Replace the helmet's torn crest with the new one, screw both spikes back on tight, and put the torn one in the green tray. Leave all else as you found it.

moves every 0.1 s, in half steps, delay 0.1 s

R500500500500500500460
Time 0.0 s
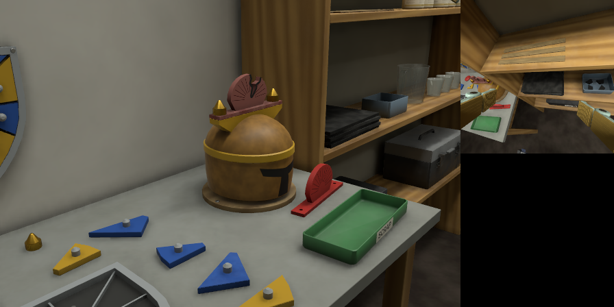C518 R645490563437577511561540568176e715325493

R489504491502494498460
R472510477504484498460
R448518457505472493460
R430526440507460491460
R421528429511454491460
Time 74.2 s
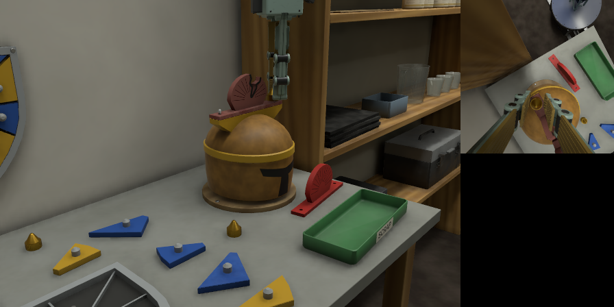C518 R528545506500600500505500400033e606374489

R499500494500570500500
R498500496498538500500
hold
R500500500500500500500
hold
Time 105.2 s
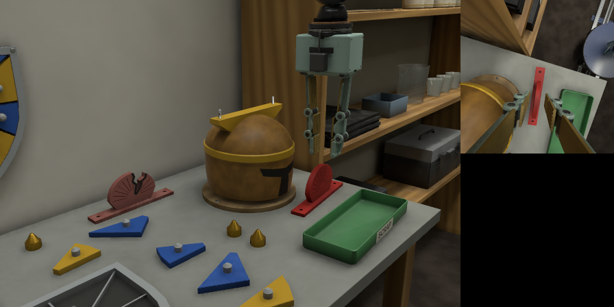C518 R552574483500600500581500442036e599381479

R502518502
R502538502500502500500
R502558504
R502566504
R502562504
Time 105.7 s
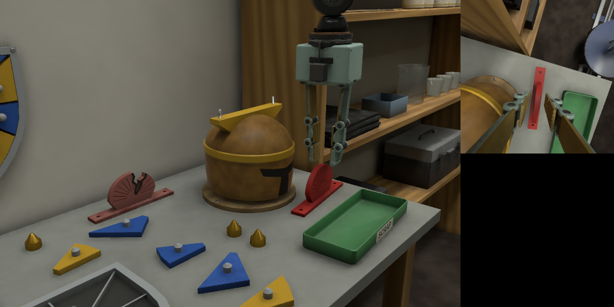C518 R553583484500600499581499441036e592389480

R500552502
R502538502
R502530500
R500516500
hold
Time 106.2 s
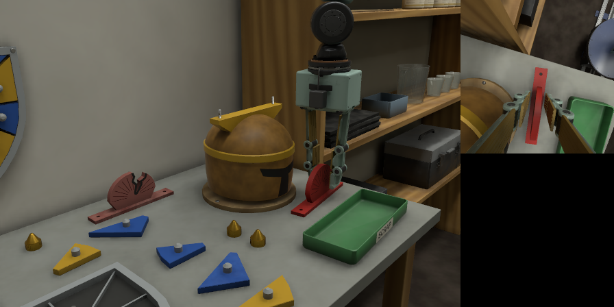C518 R553594484500600499581500441036e587397481

hold
hold
R500500500502500500470
hold
hold
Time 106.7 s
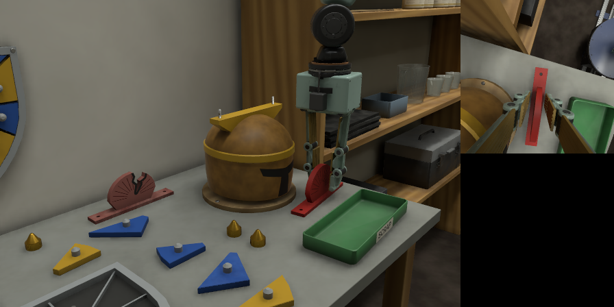C518 R553595484500600500581500441034e587397480

hold
hold
hold
R502488500
R506468497
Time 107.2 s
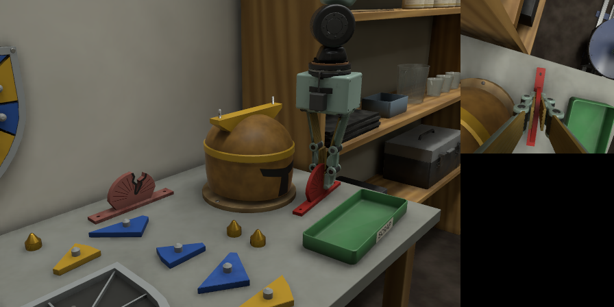C518 R553594484500600500581500441007e587396480

R508440495
R507414493
R506394495
R502380496
R496376500498502498500
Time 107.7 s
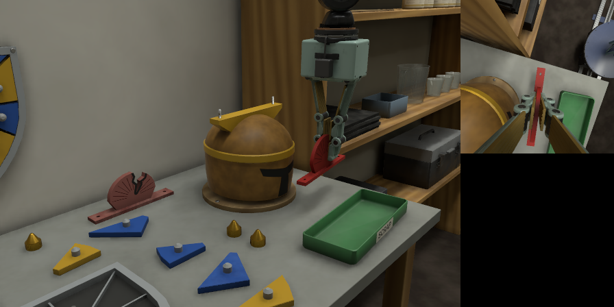C518 R555574483499600501581501441007e597383478

R484374503500506498500
R469378509500510498500
R455380512500514496500
R440392520500516496500
R420406526500516498500
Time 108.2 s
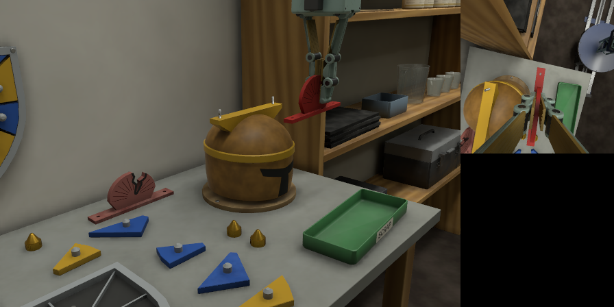C518 R548542485499600500576501435007e616363477

R402434529500512500500
R387464535500506500500
R387496533
R398516528
R427526519
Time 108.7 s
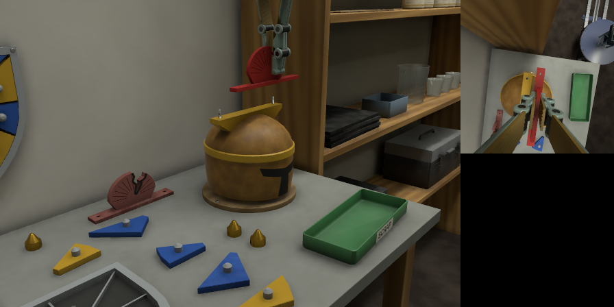C518 R522530493502600500571499430007e611368480

R461532510
R486530505
hold
R500504500500502504500
hold
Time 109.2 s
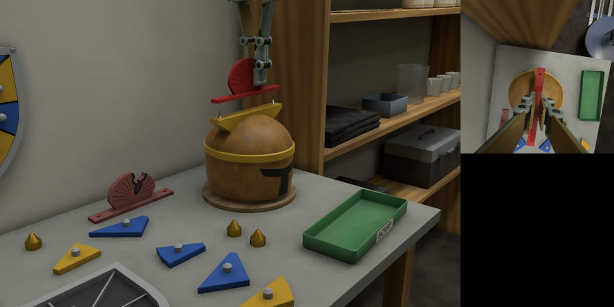C518 R514536495500600500571500429007e604376482

hold
R500508500
R500514500
R498516500
R498514500
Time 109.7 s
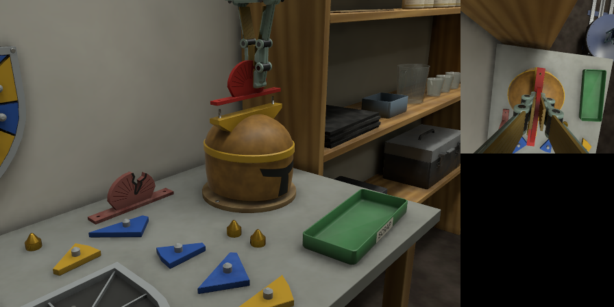C518 R514538495500600500570500429007e603377482

R500510500
R500508500
R502504500
R502504500
R500504500
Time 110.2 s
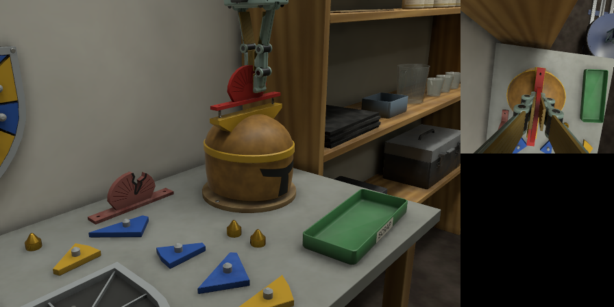C518 R514540495500600500570500429007e602378482

R498504502
R498506502
R500506500
R500508500
hold
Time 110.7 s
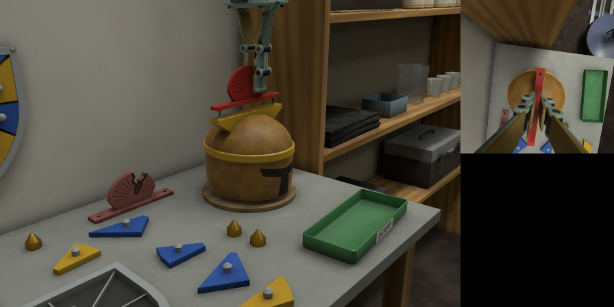C518 R514540495500600500570500429006e602378482

hold
R498508500500498502500
hold
hold
R500508500
R502508500500500500500
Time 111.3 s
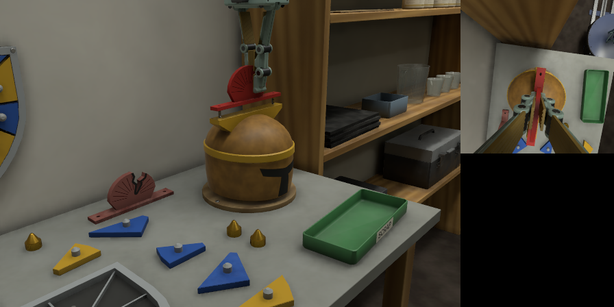C518 R514540495500600501571501429007e602377482

R502504500500502500500
R500498502498500500497
R500500504498498500504
R498500504
R496500500500502500500
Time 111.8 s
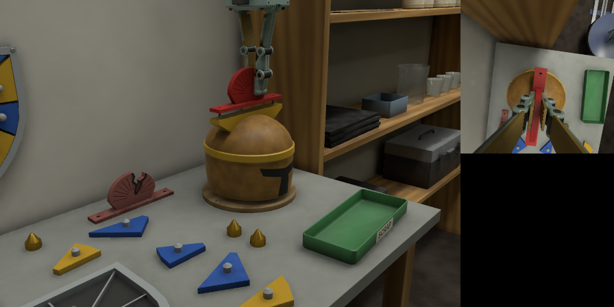C518 R515541495499600500571500430010e602378483

hold
R498500498
hold
R500500498500500500500
R500502498500500500490
